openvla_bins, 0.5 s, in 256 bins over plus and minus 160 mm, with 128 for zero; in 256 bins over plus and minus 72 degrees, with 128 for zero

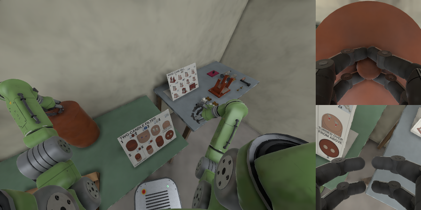R 242 61 707, -47 17 87, 46 -79 40, 7, tips 18 -11 131, 18 12 131, -18 11 131, -18 -11 131. L -614 32 635, -23 35 91, 80 -46 38, 0, tips 21 4 143, 18 -7 145, -18 -11 144, -18 12 145. Base. Head -10 50. Camera 876, 0 -64 -77

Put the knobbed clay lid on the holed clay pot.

128 128 128 128 128 128 14 128 128 128 128 128 128 128 128 128 128 128 128 129 129 125 128 128 128 93 128 171 144 128 74 156 128 77 154 128 179 154 128 128 128 128 128
